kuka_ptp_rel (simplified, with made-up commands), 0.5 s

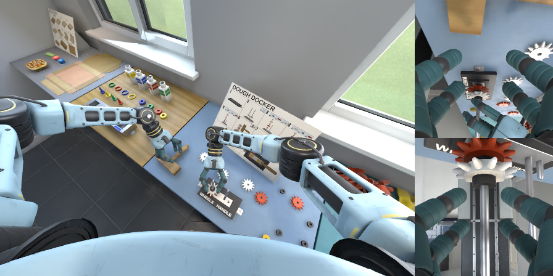R joints 60 3 -99 54 -66 97 -39, 297 -5 91, -81 2 -59, -2 -100 0, 31, tips 19 -24 131, 19 24 131, -19 24 131, -19 -23 131. L joints 91 47 -125 94 -61 53 -2, 423 179 119, -21 -37 -91, 87 -50 0, 41, tips 18 29 131, 19 -28 131, -19 -28 131, -19 28 131. Torso joints 815. Base. Camera 126 6 704, 56 3 -83, 6 -100 0

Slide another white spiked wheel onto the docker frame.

R: PTP_REL {A1 1.21, A2 20.54, A3 5.49, A4 16.27, A5 4.42, A6 -8.65, A7 10.96}
R: GRIP(32.3)
R: SET_thumb({thumb_x 0.0, thumb_y -0.9, thumb_z 0.0})
L: PTP_REL {A1 -10.73, A2 -20.72, A3 6.28, A4 -13.41, A5 3.59, A6 1.43, A7 -4.56}
L: GRIP(58.2)
L: SET_thumb({thumb_x 0.0, thumb_y 3.0, thumb_z 0.0})
L: SET_index({index_x 0.0, index_y -3.0, index_z 0.0})
L: SET_middle({middle_x 0.0, middle_y -3.0, middle_z 0.0})
L: SET_ring({ring_x 0.0, ring_y 3.0, ring_z 0.0})
